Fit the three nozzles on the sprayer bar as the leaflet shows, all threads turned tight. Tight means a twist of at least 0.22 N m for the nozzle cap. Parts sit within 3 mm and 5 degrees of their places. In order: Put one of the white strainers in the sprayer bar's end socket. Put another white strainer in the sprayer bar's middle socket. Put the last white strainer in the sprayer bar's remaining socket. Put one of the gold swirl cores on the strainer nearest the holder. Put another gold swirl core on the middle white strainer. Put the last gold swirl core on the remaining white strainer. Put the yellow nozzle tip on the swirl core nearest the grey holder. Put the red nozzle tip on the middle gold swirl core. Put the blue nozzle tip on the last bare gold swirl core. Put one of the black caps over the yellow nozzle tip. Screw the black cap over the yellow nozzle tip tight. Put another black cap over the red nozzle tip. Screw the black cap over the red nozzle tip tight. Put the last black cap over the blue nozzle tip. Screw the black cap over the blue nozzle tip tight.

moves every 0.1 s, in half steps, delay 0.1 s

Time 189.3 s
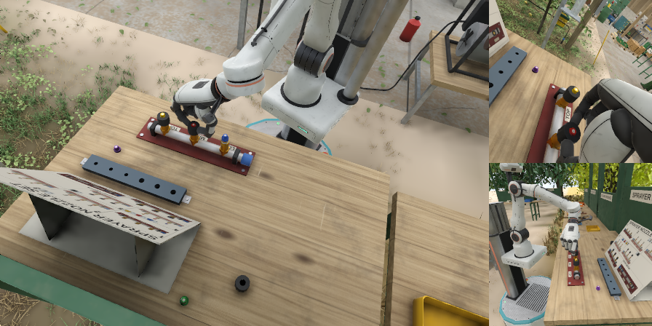C557 R479674387499600499423500564014t526541654i525590656m509564589r485561580l469560572e565576451

R502500499501606497500
R502500499501606497500t499514495
R502500499499600496500t500508497i502492497
R502500499499582496500t500501500i500499500l500500501
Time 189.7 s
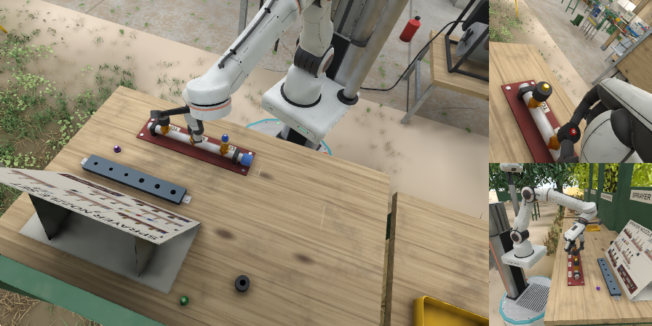C557 R479674386499600500492499600015t525541654i525589656m509564589r485561580l469560572e550585433

R500500500499546496500t501499500i500501500l500500501
R499498503499490496500t501499500i500502500l501500500
R500498506499440498500t501498500i500502500l501500500
R500496506499410498500t500498500i499502500
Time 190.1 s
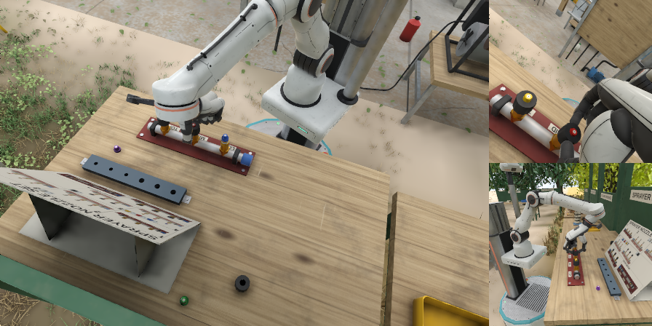C557 R479674386500600501523499597018t525539654i525591657m509564589r485561580l468559573e544590430

R499496504500394500500t499495501i499505500m500499505r500499502l500499502
R499498503498392501500t498496500m500499508r501497508l501496505
R501498502498394501500t498498500m500500508r500498505l501498504
R501496502498396501500t499502500m499500509r500496506l501498507
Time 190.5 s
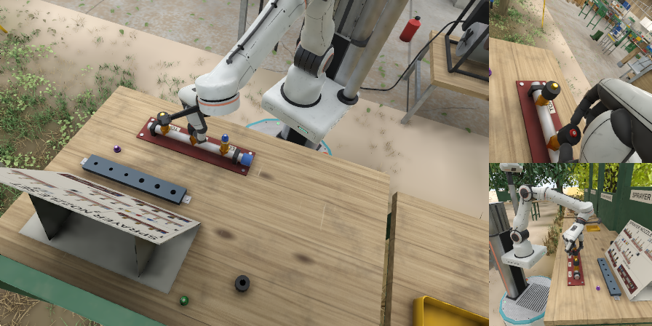C557 R479674387501600501453500588024t525534655i524596657m509562594r486559583l469558575e557580441

R500496500499400503500t500502500m499499507r500497505
R499496503499398503500m500499505l501499506
R499496503498402501500r500500503l501500503
R501496502496416501500m500500501r500501502
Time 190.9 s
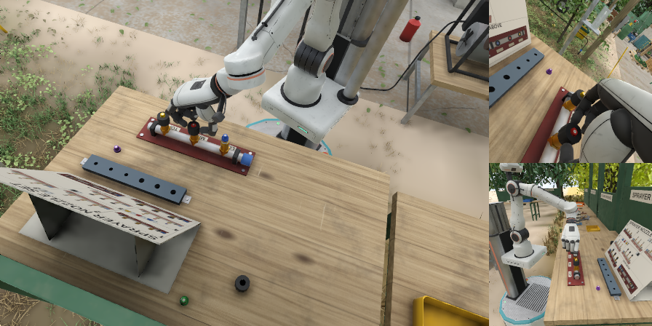C557 R478674387501600502404501529023t524535655i524597657m509562604r486556590l469555583e570574459

R500498500496428501500m500500501r500501502
R500496500496438501500r500501502
R498496501496448501500
R496496501496454501500
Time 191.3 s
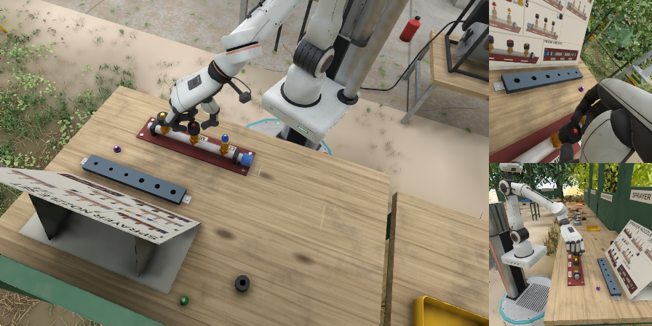C557 R478674387502600502404502473023t524535655i524597657m509561605r486557593l470556584e577573468

R497498503496458501500
R498496501498460501500
R498496501498464501500
R498496501497464499500
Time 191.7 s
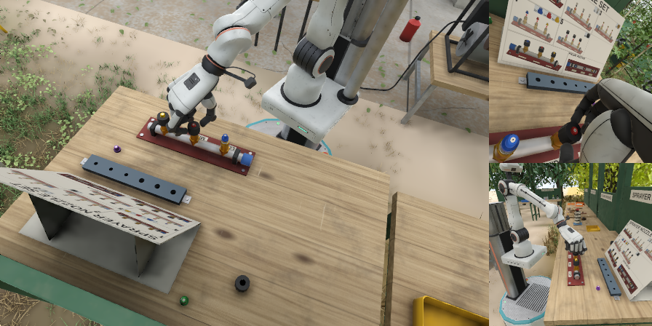C557 R478674386501600501418502443023t524535655i524597657m509561605r486557594l470556584e578573469

R498498501497462499500
R498498501497460499500
R498498501497458499500
R497496499497454499500
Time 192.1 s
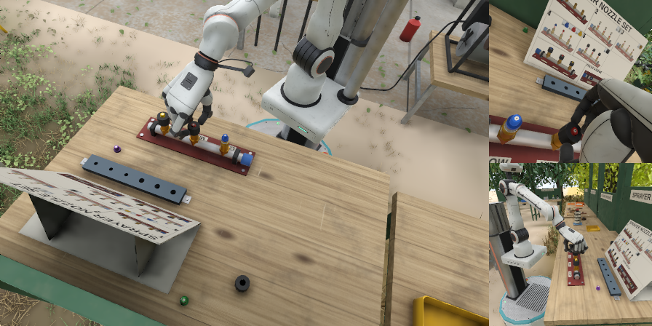C557 R478674386501600501437502422023t524535655i524597657m509561605r486557594l470556584e576573468

R499498498498448501500
R499498498497442499500
R497498499499436498500
R498498501499426498500
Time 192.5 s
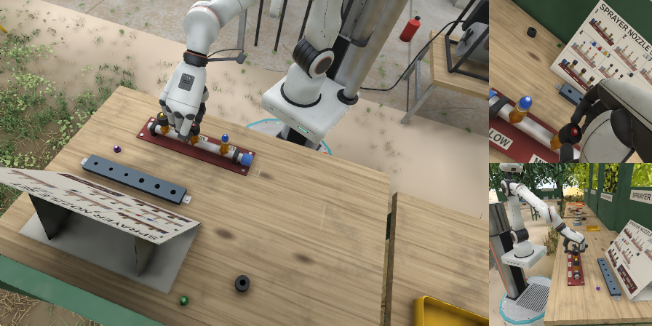C557 R478673386500600501472501404023t524535655i524597657m509561605r486557594l470556584e569573464

R500500500499416498500
R499498498499412496500t500503500i500497500
R499498498499420496500t501505500i501495500
R500500500501432496500i501495500
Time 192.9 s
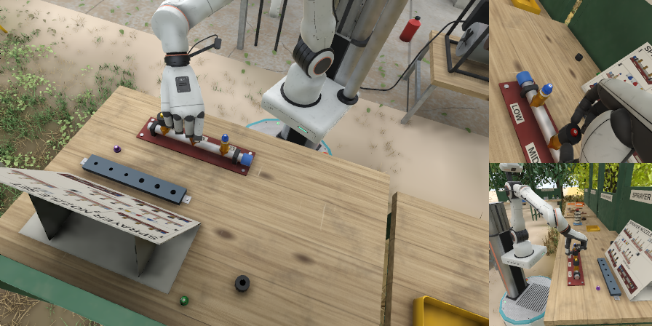C557 R478673385500600500531500405022t524536655i524596657m509561605r486557594l470556584e553577458

R502500499501462497500t500503500i500494500
R500500500501486497500t499498500i500499500
R501498502t499503498i500495498m500500498r500500499l500500499
Rt500509496i502491495m500500495r500500496l501500496
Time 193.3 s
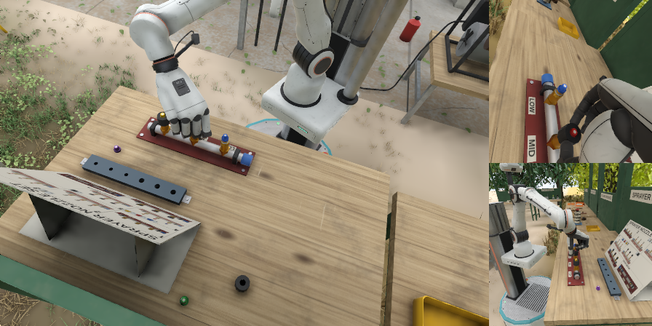C557 R478673385500600500559500420016t525539655i524591657m509561605r486557594l470556584e544581453

R501498502500506500500t501513495i503487494
R501498502500528500500i502488494m500500495r500500496l501501496
R501496502500554500500t501514496i502486495m500500496r500500496l501501496
R499496504500574500500m500500496r500501496
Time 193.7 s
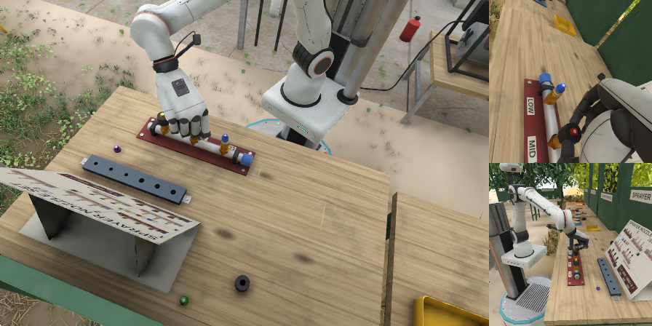C557 R478674385501600500552500415014t524540654i525590656m509562600r486557589l470556580e545581454

R499496504498588501500m500500496r500501496l500501497
R499498504499586503500m500500496r500501496l500501497
R499498504499580504500m500500496r499501496l500501497
R501498504499570504500m500501496r499501497l500501497
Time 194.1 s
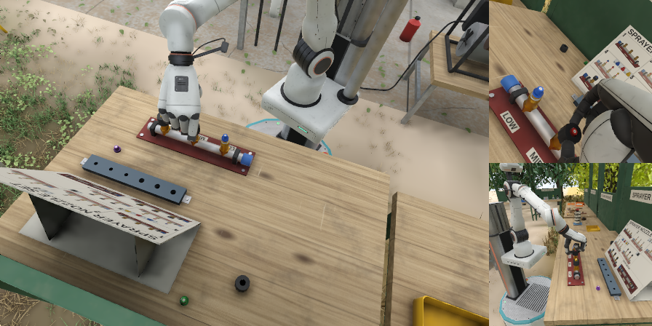C557 R478673385503600501495501400014t524541654i525590656m509562594r486557584l470558576e561575461

R501498504499560503500
R501498504499552503500m500502498r500502498l500501498
R501498504501548502500
R501498504501544504500
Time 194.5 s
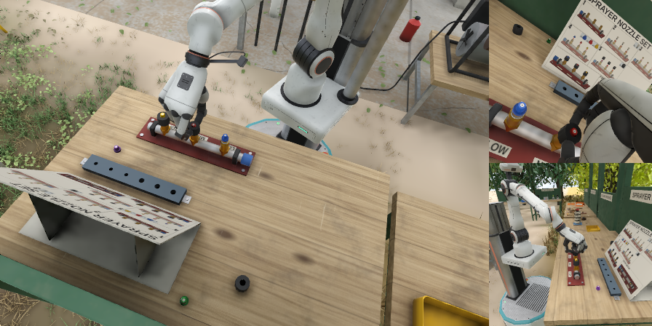C557 R478674386503600500450501413015t524541654i525590656m509563590r486559581l469559573e573573466

R501498504501542502500r499502499
R501498504501540502500
R501498504501538502500
R501498504501536502500
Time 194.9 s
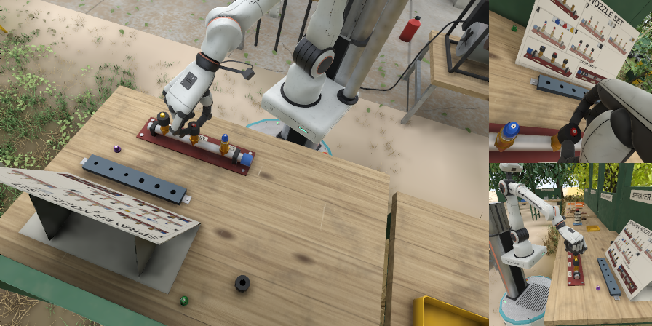C557 R478674386502600500427501431015t524541655i525590657m509564589r486561579l469559572e578573469

R501498504502538499500
R501498504502540499500
R501500504500542500500
R503500503500548500500
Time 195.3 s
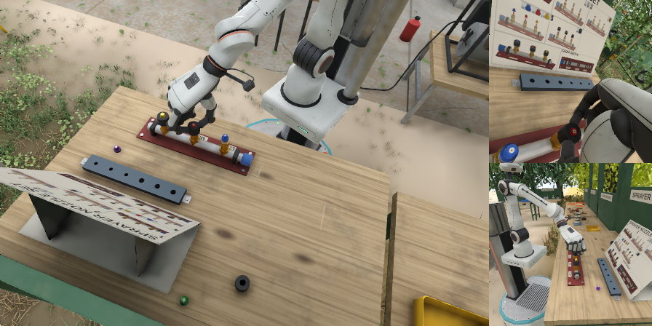C557 R478674386502600500409501458015t524541655i525590657m509564589r485561579l469559572e578573469

R503498503502558499500
R501498504503566501500
R503500503503580501500
R503500503502590499500
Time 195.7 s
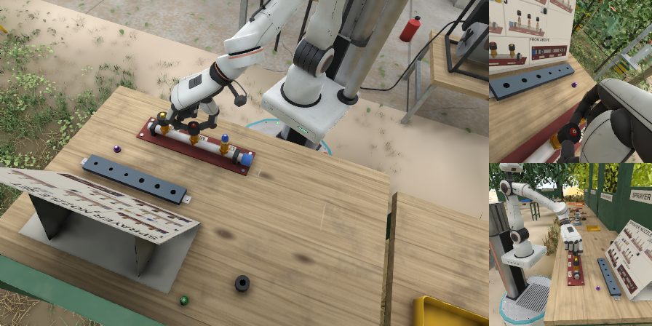C557 R478674387501600500400501500015t524541655i525590657m509564589r485561579l469559572e575573465

R503500503502596499500
R503498503502600499500
R503498501501602497500
R503500501501602497500
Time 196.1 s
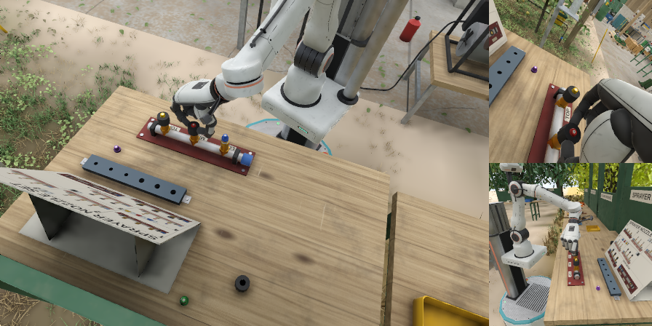C557 R478674387499600499425500566015t524540655i525590657m509564589r485561579l469559572e565576450

R503500501501606497500
R503500501501608496500t503514494
R503500501499598496500t501507497i501493497
R502500499499582496500t499500500i500500501
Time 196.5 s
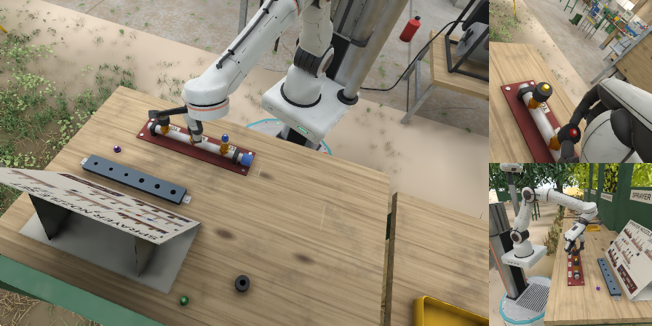C557 R479674386499600501493499600015t524540655i525589657m509564589r485561579l469559572e550586433

Rt500499500i500501500
R501500502499484496500t500499500i500502500
R501500504499436498500t500498500i500502499
R499498504500406500500t500498500i500502500
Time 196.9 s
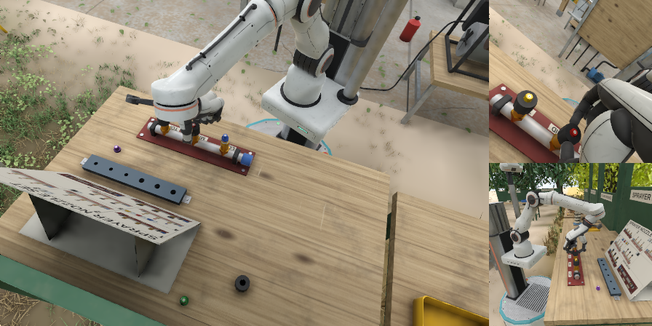C557 R479674386501600501523499597018t524538655i525592657m509564589r485561579l469559572e543590430

R499498504498392501500t499495501i499506500m500499506r500498505l501498505
R501496504498392501500t499497500i499505500m500499508l500498504
R501496502498394501500t500500499i499503499m500500508r501498509l500497508
R499496503499398503500m500500508r501498507l500499504
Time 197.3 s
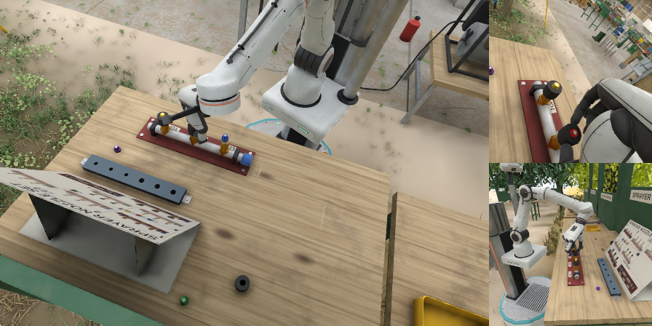C557 R479674387501600501451500587025t523534656i524597657m509563595r485559583l469557575e558580441

R499498503499398503500m500499507r500500505
R501498502498400501500m500499505r499500503l501500502
R500498500498400501500r500500503
R500496500496414501500m500500501l501500502
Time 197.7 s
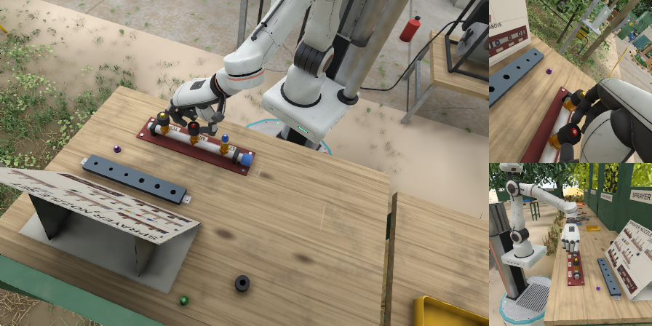C557 R478674387502600501408501538023t524535654i524597656m509562603r486558590l469556580e570574458

R501496502496428501500r500499502l501500503
R501496502496438501500m500500501
R500498500496448501500
R498496501496452501500
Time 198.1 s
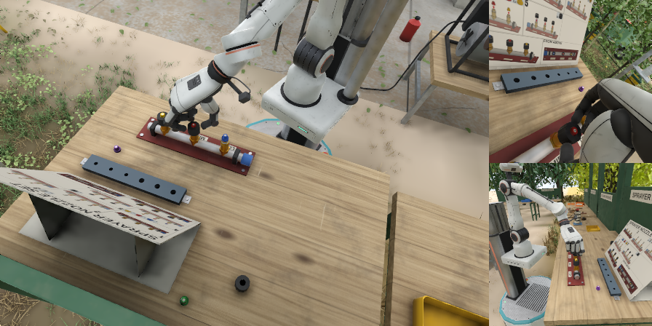C557 R478674387502600502404502473023t524535654i524598656m509562605r486557594l470556584e577573468

R498498501496456501500
R498496501496462501500
R498496501496464501500
R498496501498462501500
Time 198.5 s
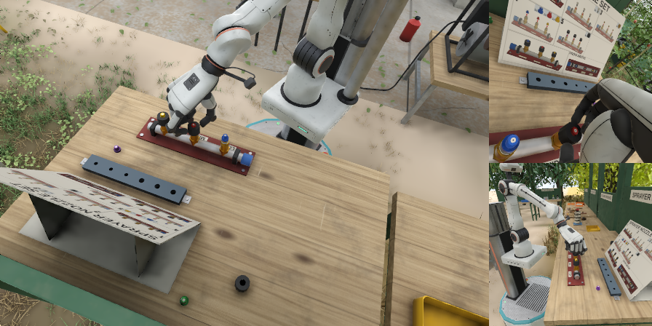C557 R478674386501600501418502443023t524535654i524598656m509562605r486557594l470556584e578573469

R498498501498462501500
R498498501497460499500
R498500501497458499500
R498498501497452499500
